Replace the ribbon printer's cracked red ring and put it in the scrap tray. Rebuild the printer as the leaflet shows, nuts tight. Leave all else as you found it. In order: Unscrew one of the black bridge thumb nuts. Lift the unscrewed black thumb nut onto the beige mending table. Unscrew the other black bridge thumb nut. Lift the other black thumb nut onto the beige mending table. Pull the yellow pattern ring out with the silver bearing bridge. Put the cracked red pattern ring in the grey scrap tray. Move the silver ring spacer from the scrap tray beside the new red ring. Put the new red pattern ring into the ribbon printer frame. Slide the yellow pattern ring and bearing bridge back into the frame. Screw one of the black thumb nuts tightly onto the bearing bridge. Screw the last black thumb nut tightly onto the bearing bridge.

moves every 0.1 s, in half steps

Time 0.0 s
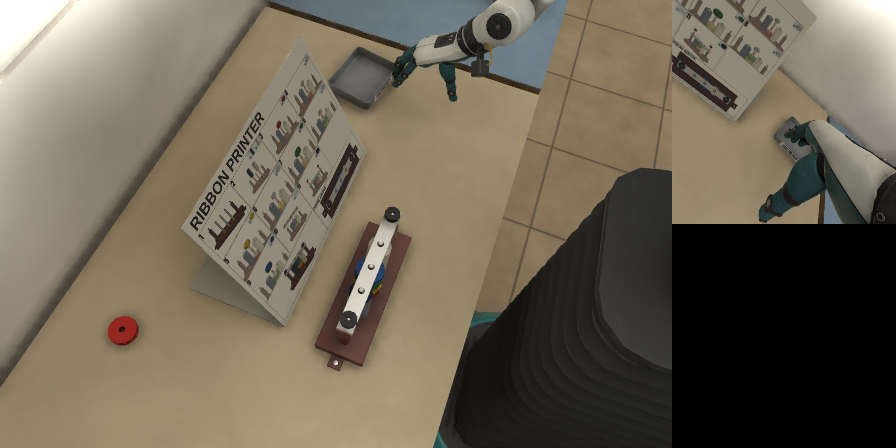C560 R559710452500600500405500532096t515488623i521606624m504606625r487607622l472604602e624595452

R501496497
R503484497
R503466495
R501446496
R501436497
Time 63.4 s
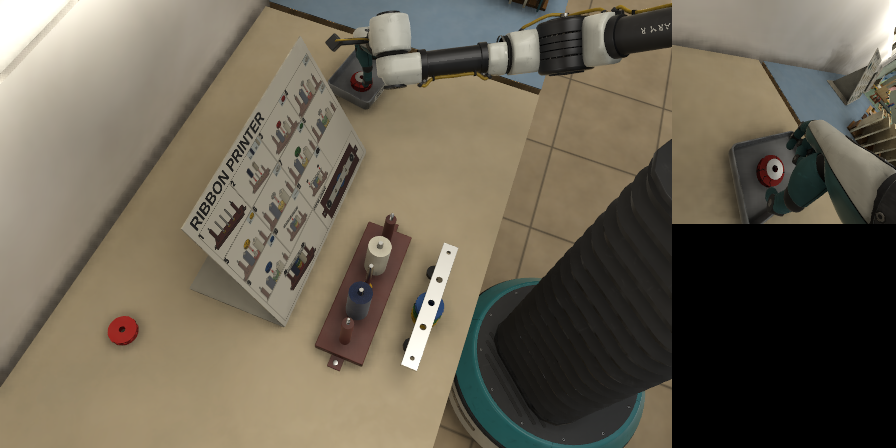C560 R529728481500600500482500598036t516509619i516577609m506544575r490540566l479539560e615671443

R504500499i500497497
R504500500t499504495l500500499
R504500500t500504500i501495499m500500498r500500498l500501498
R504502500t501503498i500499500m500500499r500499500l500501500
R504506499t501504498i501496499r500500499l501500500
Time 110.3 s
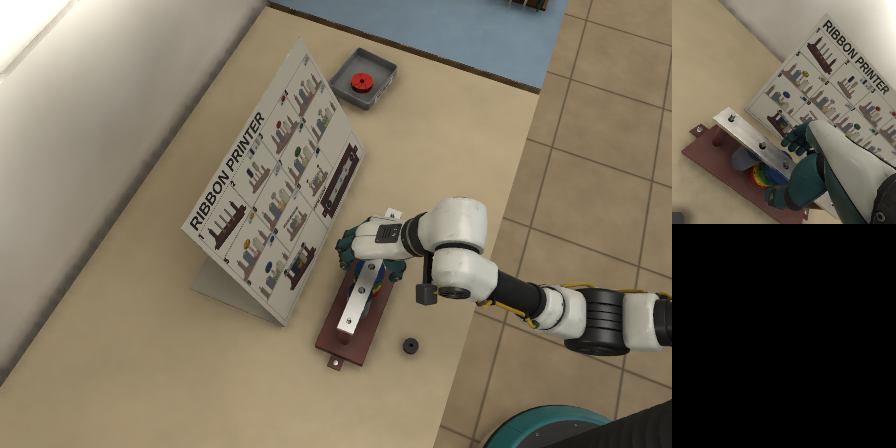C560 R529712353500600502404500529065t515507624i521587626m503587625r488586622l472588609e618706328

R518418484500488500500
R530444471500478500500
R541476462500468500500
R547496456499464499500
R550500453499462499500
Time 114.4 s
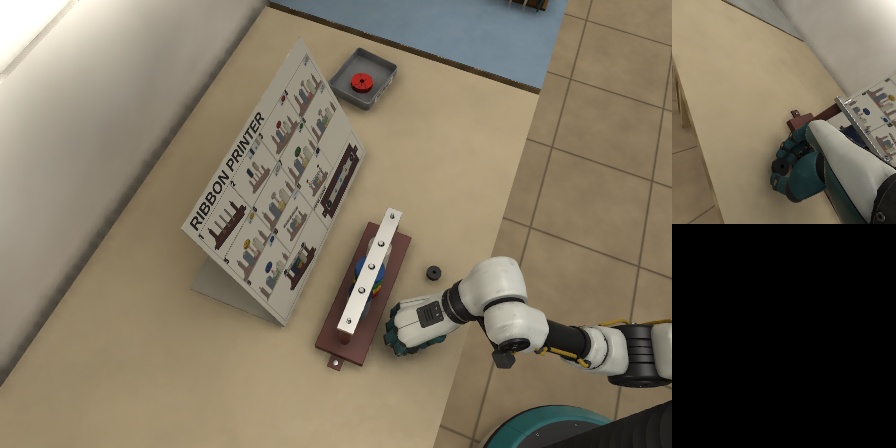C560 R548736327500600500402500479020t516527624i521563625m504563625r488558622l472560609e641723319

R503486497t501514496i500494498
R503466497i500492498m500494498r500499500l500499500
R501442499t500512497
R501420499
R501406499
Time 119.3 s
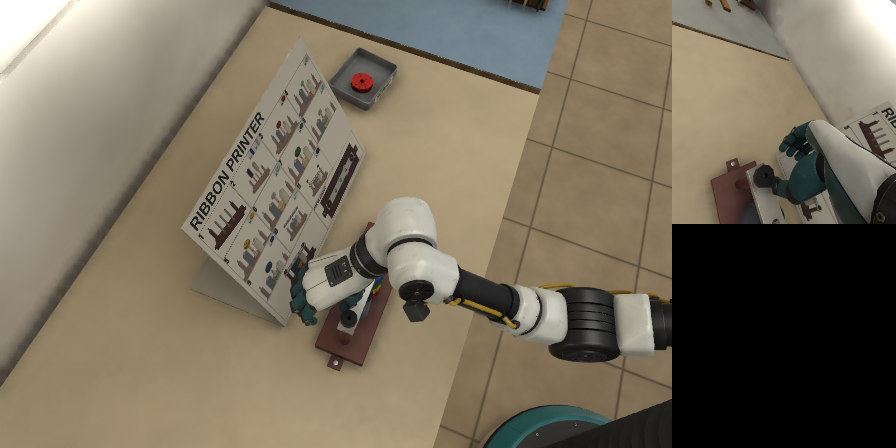C560 R513708332500600500404500471039t512522624i521576625m504576625r488576622l472579609e605692321

R524496451t502496500
R497496442t506497501
R468496456t508500501
R450496483t507506500
R457496522t502507500
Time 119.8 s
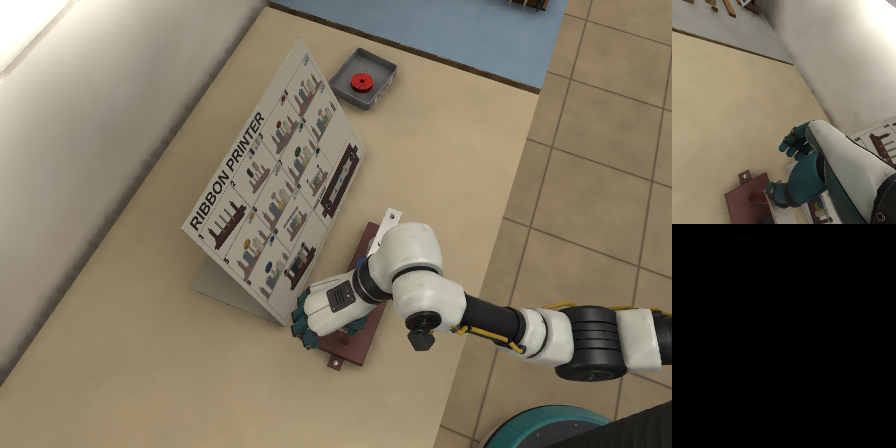C560 R512708322500600500404500471047t517513625i521576625m504576625r488576622l472579609e604690315

R477496547t499506499
R510496554t497503500
R536498540t494498500
R553500509t494494501
R552500475t497490501
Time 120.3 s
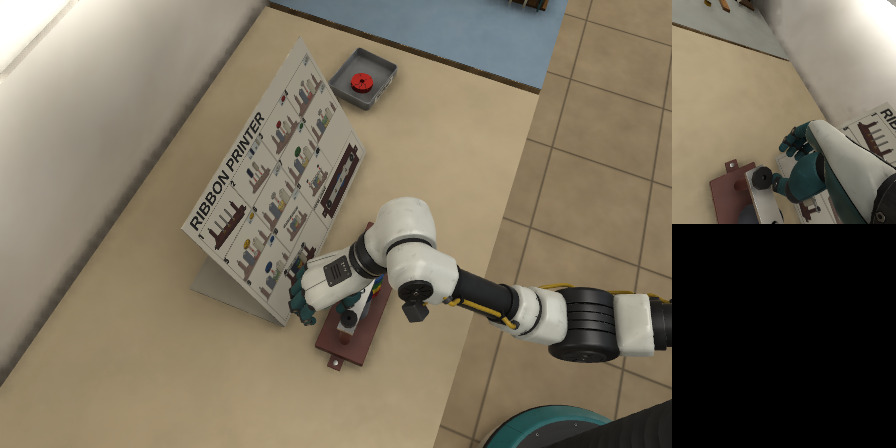C560 R512708332500600500404500471036t513525624i521576625m504576625r488576622l472579609e605691321

R528498450t500490501
R498498441t504494500
R468496456t507499500
R453496483t507505500
R458496521t503509500
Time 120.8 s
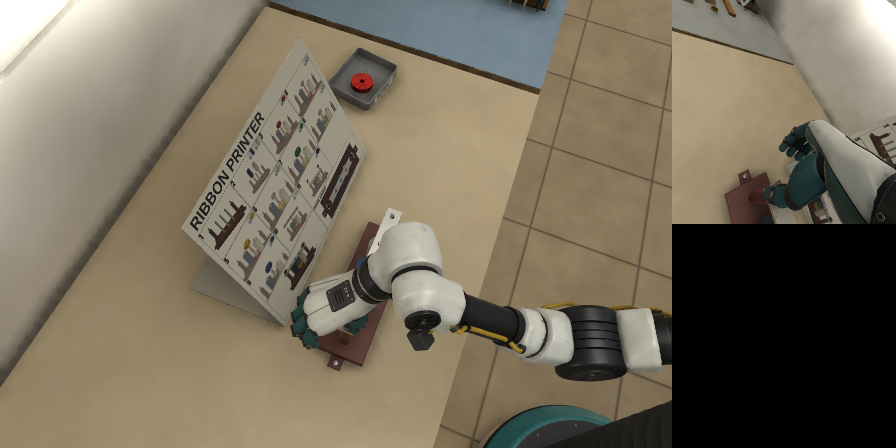C560 R511708322500600500404500471051t518509624i521576625m504576625r488576622l472579609e604690315

R477496547t499510500
R508496555t495507500
R536498543t492501500
R554500510t493496500
R552500475t496492501
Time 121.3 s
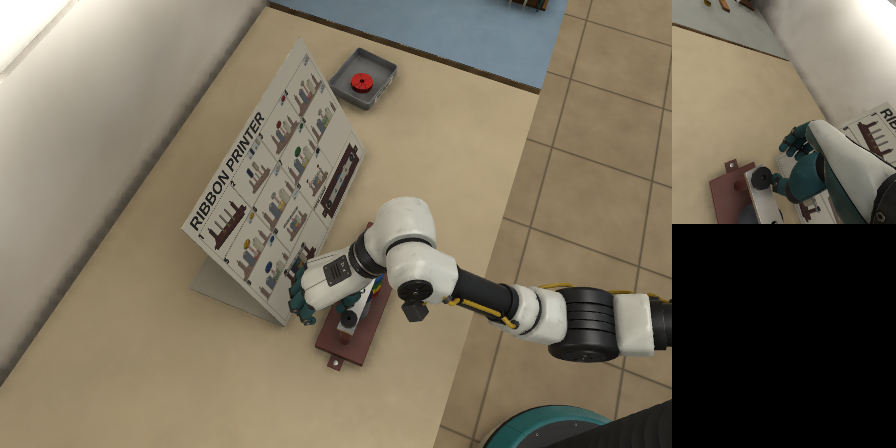C560 R512708332500600500404500471036t513524623i521576625m504576625r488576622l472579609e605691321

R527498448t499492501
R498496441t503495501
R468496456t506499501
R450496483t507506500
R455496521t504510500
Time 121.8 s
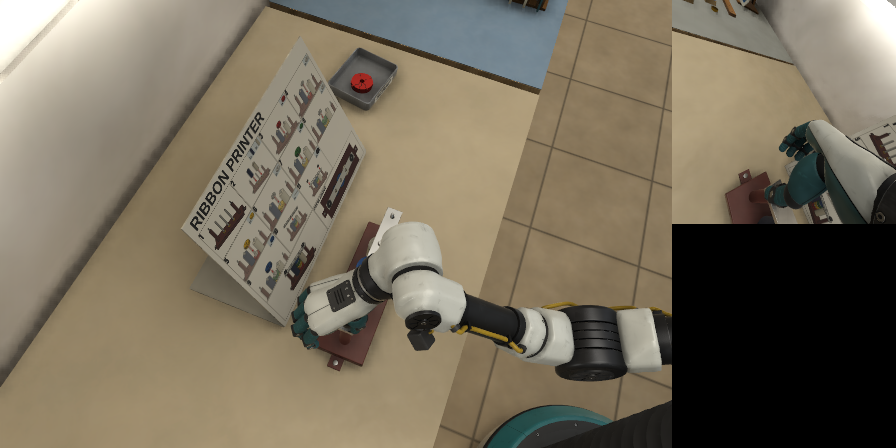C560 R511708322500600500404500471051t518509625i521576625m504576625r488576622l472579609e604690315

R476496546t499511499
R508496555t496507499
R538498541t494501500
R553498509t494496500
R552498480t497492501
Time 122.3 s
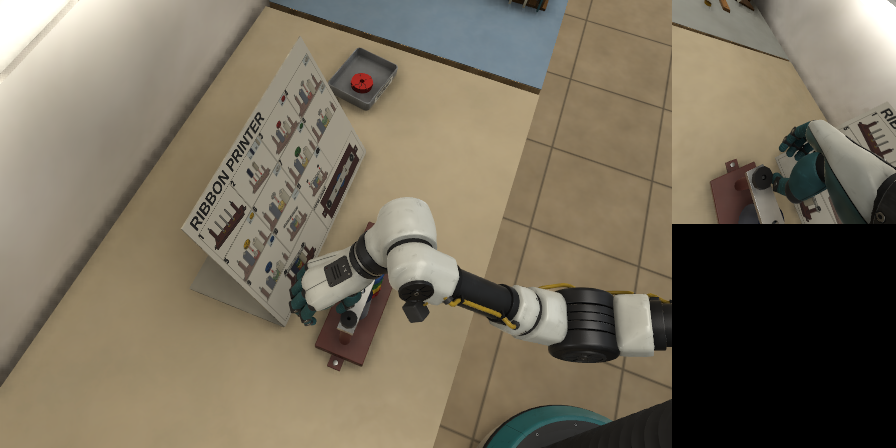C560 R511708332500600500404500471034t514527623i521576625m504576625r488576622l472579609e605691321

R535498472t500491501
Rt504493501
Rt505496501
Rt504498501
Rt502501500
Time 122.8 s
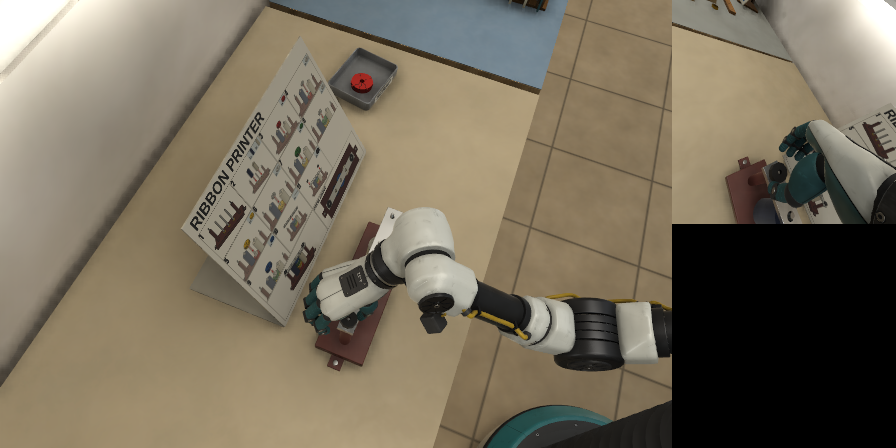C560 R516708328500600500404500471045t514515624i521576625m504576625r488576622l472579609e607695319

Rt500503500
R503494494
R495496473
R483496457
R467496463t502504499
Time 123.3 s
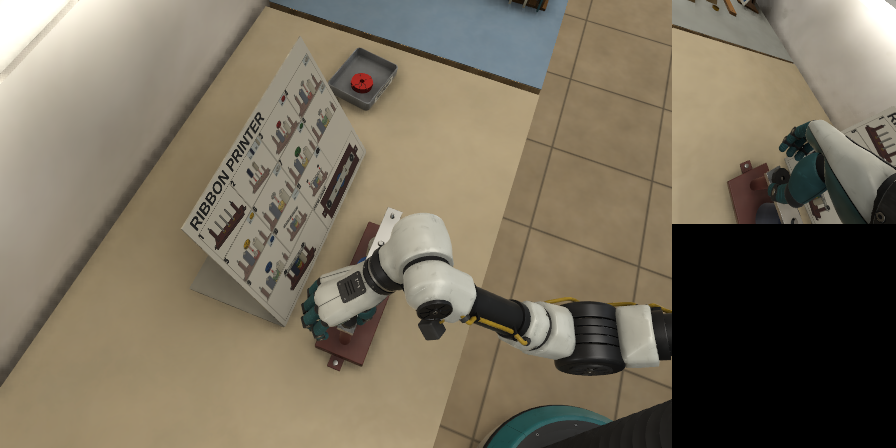C560 R516708326500600500404500471047t513513625i521576625m504576625r488576622l472579609e606694316

R453496486t502508499
R458496521t500509499
R477496547
R510496554t498502500
R536496537t498498500
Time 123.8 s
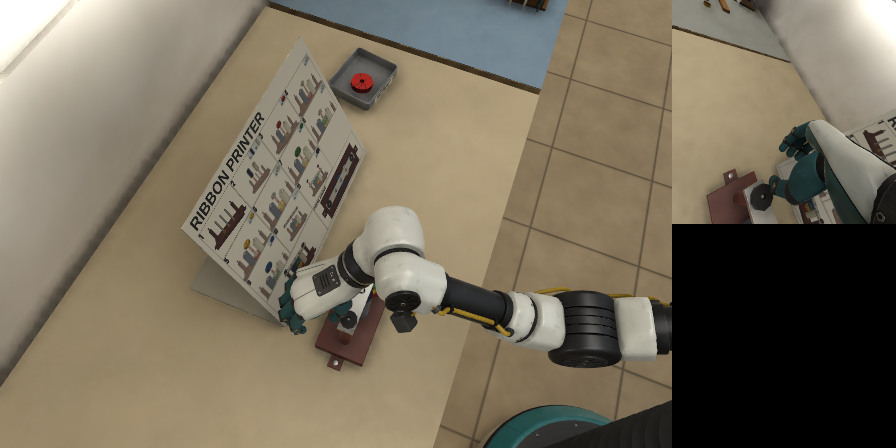C560 R507708328500600500404500471039t516522624i521576625m504576625r488576622l472579609e602687319

R551496504t499496500
R547496473t500495501
R523496450t501496501
R496498441t504497501
R468496456t506501500
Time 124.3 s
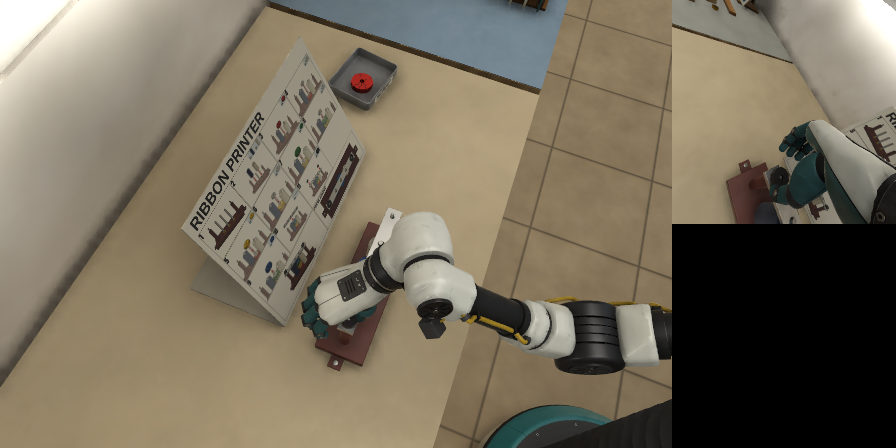C560 R515708325500600500404500471050t512511625i521576625m504576625r488576622l472579609e607695316

R451496484t506506500
R457496522t502507500
R477498547t499506500
R511496552t497503500
R536496540t495499500
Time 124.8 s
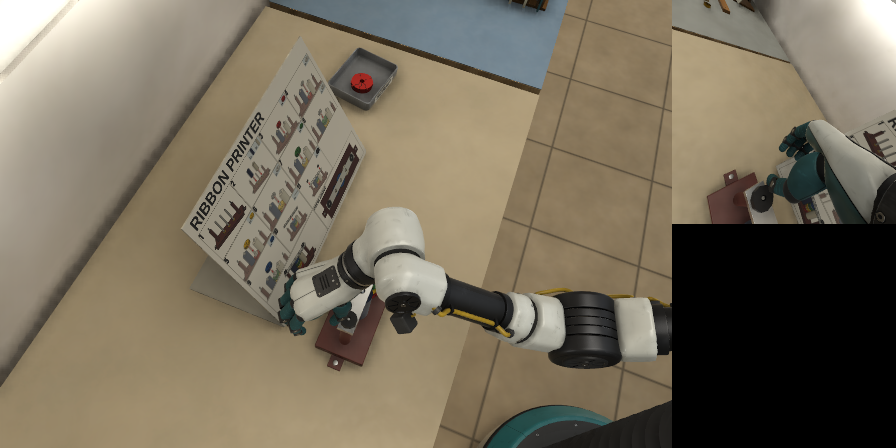C560 R508708329500600500404500471037t518524624i521576625m504576625r488576622l472579609e602687319

R551498507t496495500
R550498473t498492500
R527498448t501492500
R497496439
R468496456t506500501
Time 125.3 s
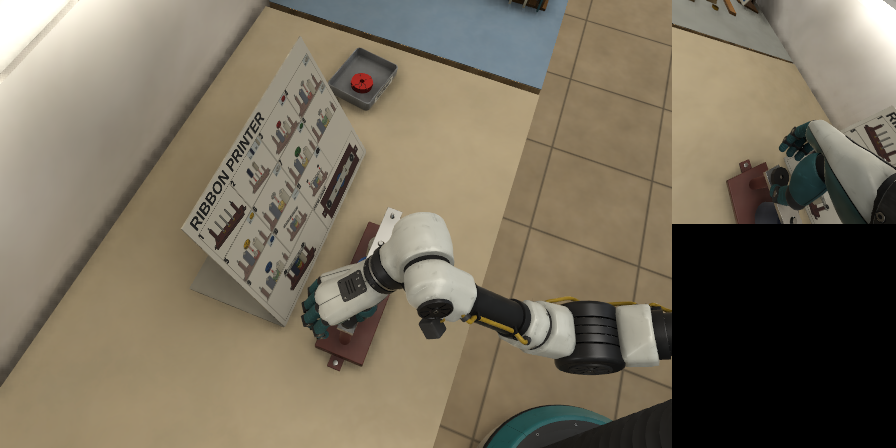C560 R515708325500600500404500471050t511511624i521576625m504576625r488576622l472579609e607695316

R450496483t506505501
R455496524t503507500
R476496549t499506500
R510496554t496504500
R538496539t495500500
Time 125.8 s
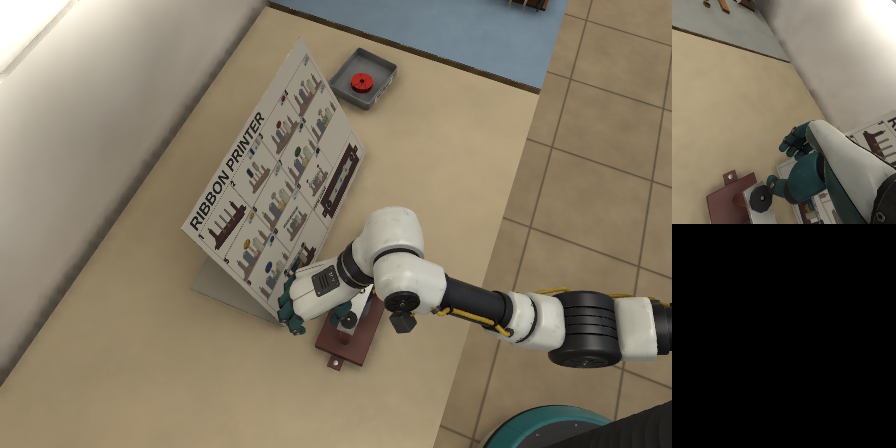C560 R507708329500600500404500471039t518522624i521576625m504576625r488576622l472579609e602687319

R554498507t496497500
R550498473t499494500
R526496447
R497496439t503498500
R466496457t504501500
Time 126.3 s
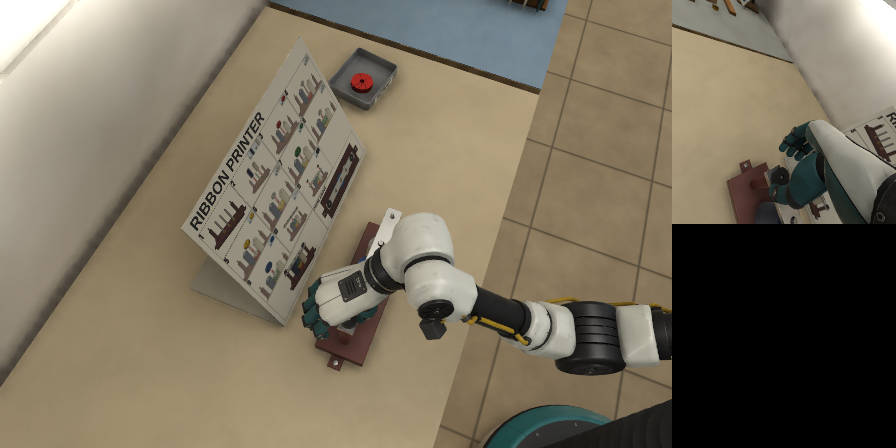C560 R516708326500600500404500471047t511513624i521576625m504576625r488576622l472579609e607695316

R449496484t504505500
R457496525t501505500
R477496547t498504500
R510496554
R538496539t496498500
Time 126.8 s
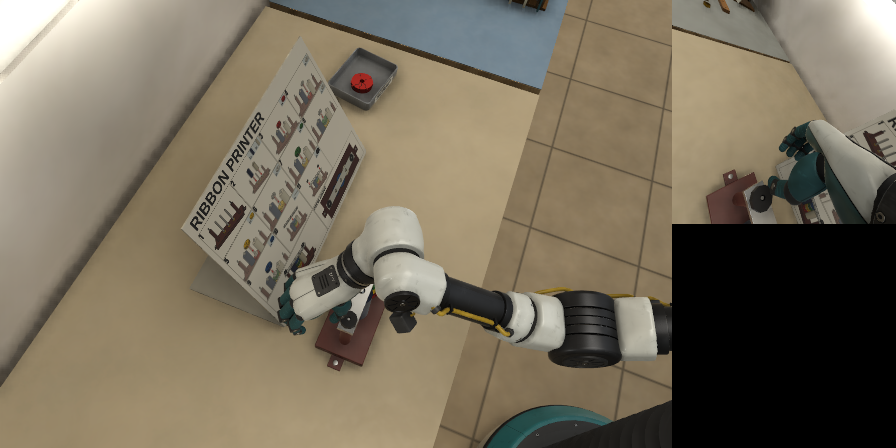C560 R507708329500600500404500471040t516521624i521576625m504576625r488576622l472579609e602687319

R552496506
R552496477t499496500
R542496473t501497500
R529496487t503499501
R516496498
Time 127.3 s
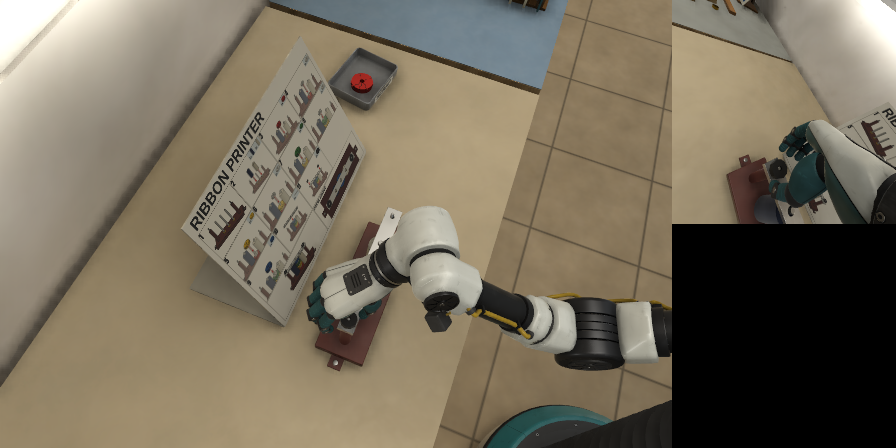C560 R518708328499600500404499471044t514517624i521576625m504576625r488576622l472579609e609697320

Rt501501500
hold
hold
hold
Rt500505500i500495500m500495500r500495500l500494500
hold
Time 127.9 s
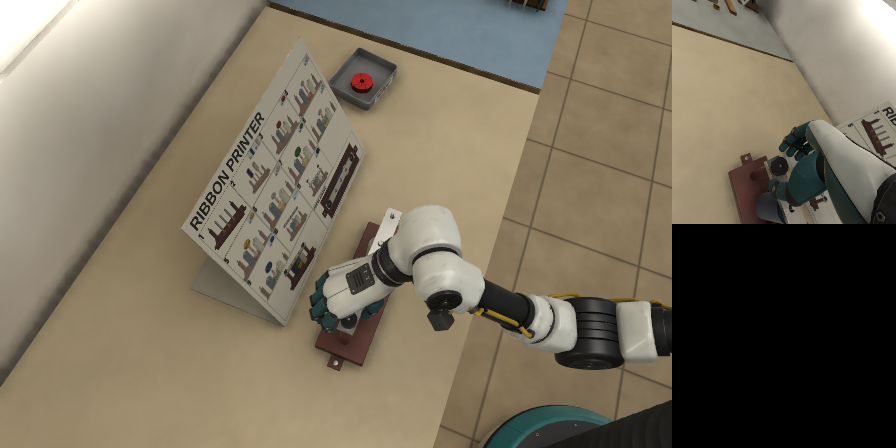C560 R519708329500600500404500471041t515519624i521575625m504575625r488575622l472577609e609697320

Rm500495500r500495500l500494500
Rt500504500i500496500m500495500r500495500l500495500
Rt500504500i500496500m500495500r500495500l500495500
Rt500504500i500496500m500495500r500495500l500495500
Rt500504500i500496500m500495500r500495500l500495500
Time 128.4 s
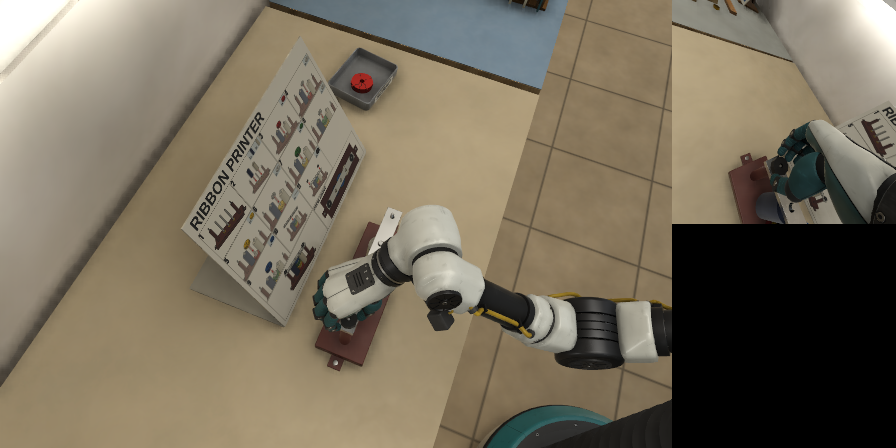C560 R519708329500600500404500471026t515526624i521567625m504566625r488566622l472568609e609697320

Rt500504500i500496500m500495500r500495500l500495500
Rt500499500i500496500m500495500r500495500l500495500
Rt500499500i500501500m500495500r500495500l500495500
Rt501508498i500497499m500498499l500498500
Rt502521494i499492497m500497498
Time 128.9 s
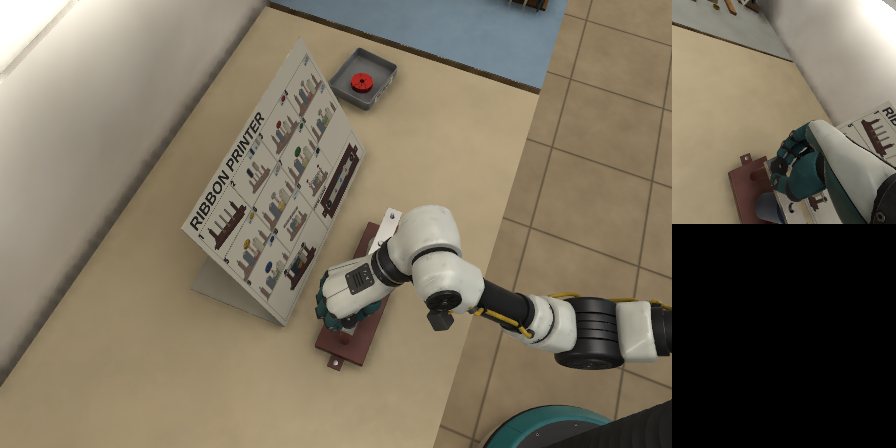C560 R519708329500600500404500471021t515527624i521564625m504562626r488559622l472561609e609697320

Rt502525492i499489497m501496497
Rt502522493m501495497
Rt502524492i500487496m501493497
R500496497t502526490i500485495m500492497
R500496497500508500500t503529489i499484495
R500496497500524500500
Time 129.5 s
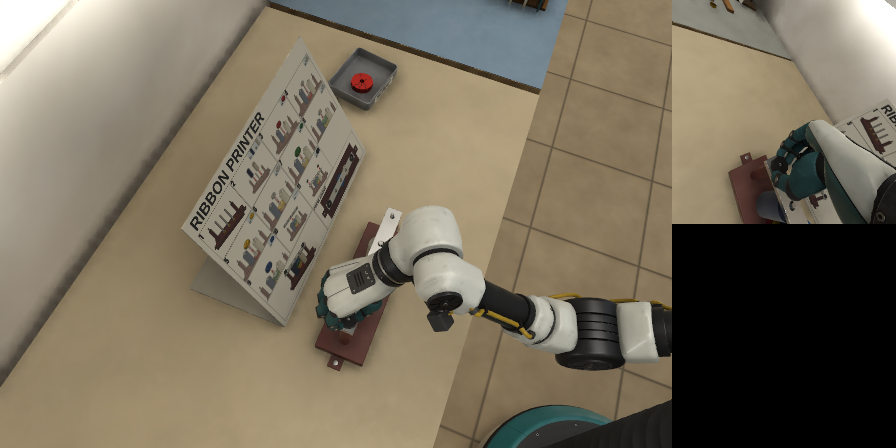C560 R519708329500600500403500475018t515529624i521564625m504561625r488558622l472561609e609697320

R500496497500536500500
R500496497500540500500
R500496497500540500500
R500496497501540501500
R500496497501540501500
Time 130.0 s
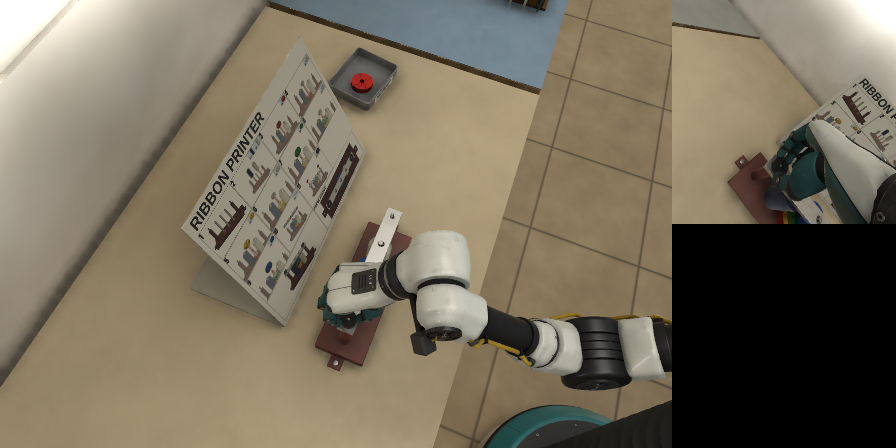C560 R519708329500600500400500509018t512529624i521563625m504562625r488558622l472561609e610699313

R500496497500540500500t507530489
R499496499500542500500
R500496500501542499500
R500496500503542500500t509530488
R500496500501540501500
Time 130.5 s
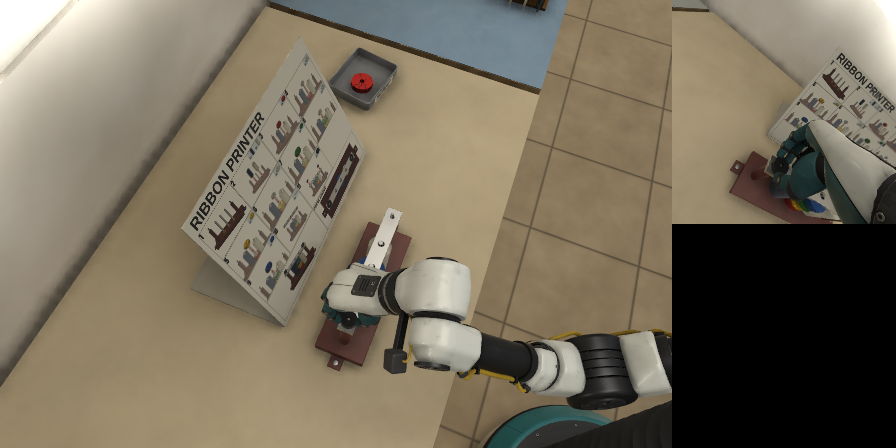C560 R519708329500600500409500542018t512530624i521563625m504562625r488558622l472561609e609699306

R499496499500540500500
R500496500500542500500
R500496500500536500500
R501496499501526501500t511530488m501491496
R500496500501518501500
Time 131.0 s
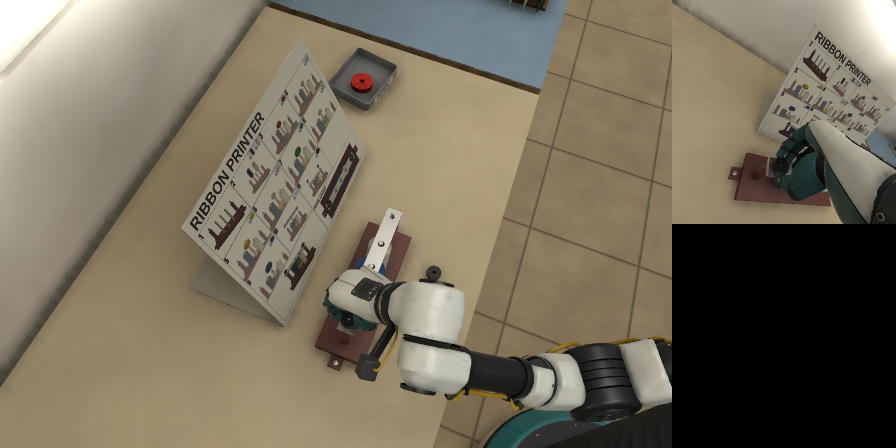C560 R519708329500600500424500566018t510530624i521563625m504563625r488558622l472561609e608696302

R500496500500516500500
R500496500500516500500t513530488
R501496499501516499500
R501496499501514499500
R501496499500500500500t514530488
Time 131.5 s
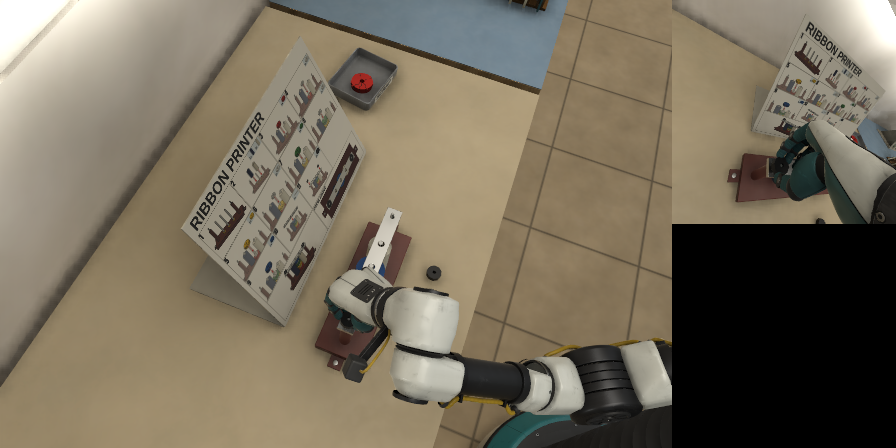C560 R519708329500600500432500573018t510530624i521563625m504563625r488558622l472561609e607695300

hold
hold
hold
Rt514530487m500491496
Rt514529489i499486495
Rt507514496i499493498m500496498
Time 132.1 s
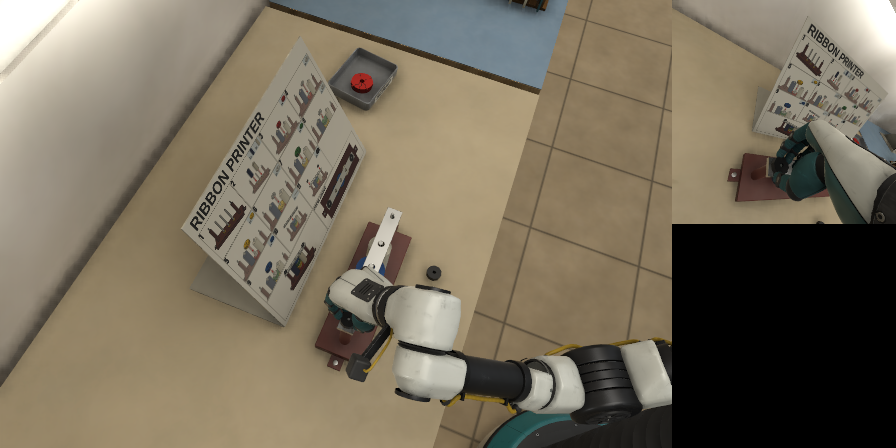C560 R519708329500600500430500571018t512530624i521563625m504562625r488558622l472561609e607695301

Rt499500500i499500500m501500500
Rt500498500i500502500m500503500r500503500l500503500
Rt501496500i500504500m500504500r500505500l500505500
R504486498500500500500t503489500i500512500m500512500r500512500l499515500
R507468498500498500500t504488500i500511500m500511500r500513500l500513500
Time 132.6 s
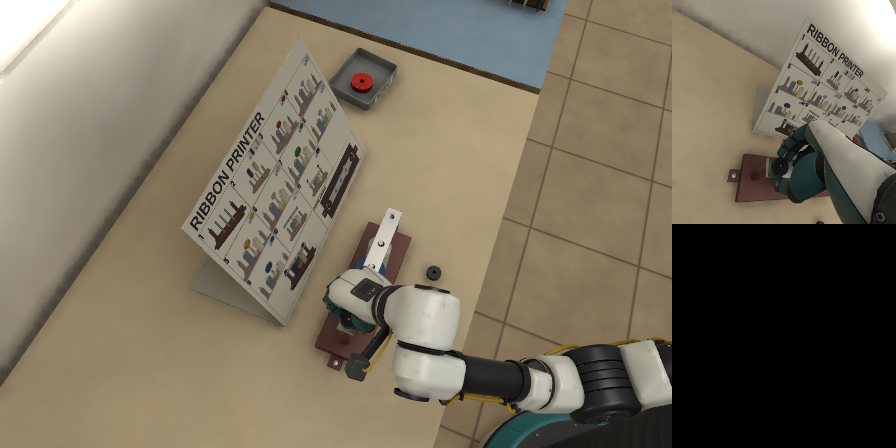C560 R519708329500600500430500572030t512523624i521569625m504568625r488564622l472568609e607695301

R521464507500490500500t503493500i500507500r500512500l501511500
R540478516500478500500t502499500
R557492524500468500500
R563496527500464500500
R563496527500462500500
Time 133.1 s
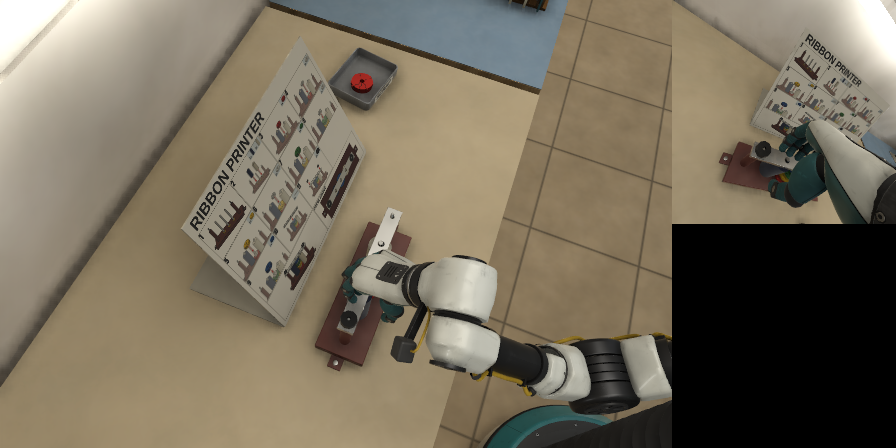C560 R527703333500600500419500559043t515517624i521576625m504576625r488576622l473578609e612702306

R564496528500462500500
R566498529500462500500
R567500531500462500500
R569512538500464500500
R572526549500468500500
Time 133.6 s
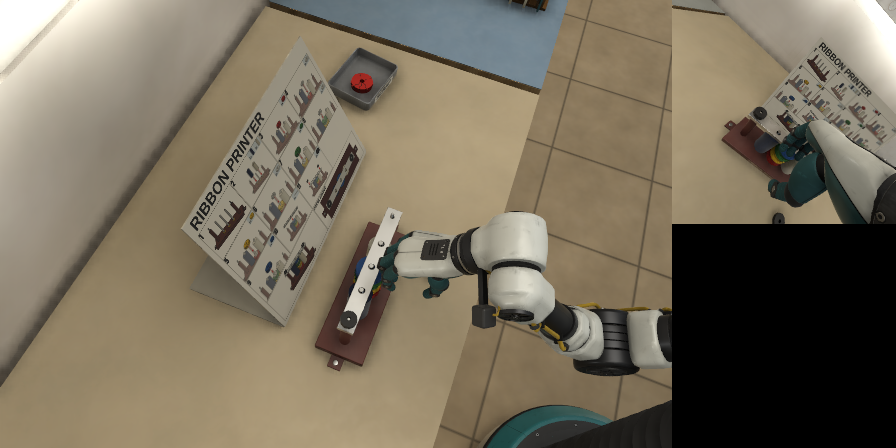C560 R545705342499600500403499526043t515517624i521576625m504576625r488576622l473578609e624712324

R566546555499476499500
R557562559499486499500
R545568557
R537564551
R529552542
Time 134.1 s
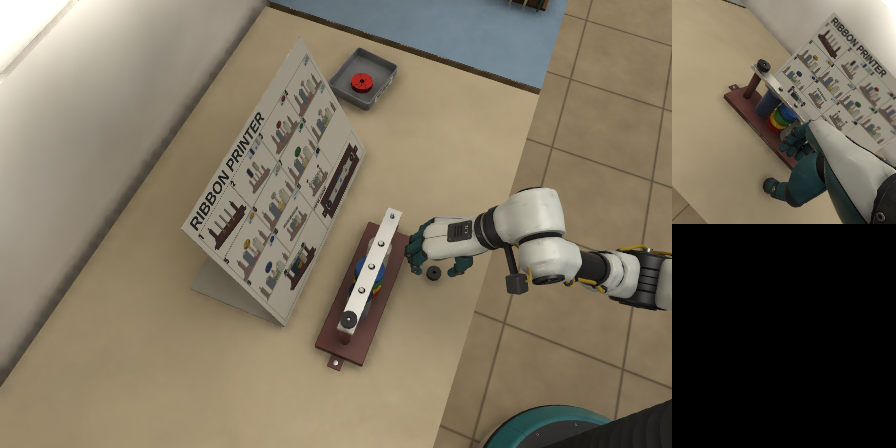C560 R558718356500600500401500514043t515517624i521576625m504576625r488576622l473578609e650715352

R522538532
R513522518
R507508507
R503502500
hold
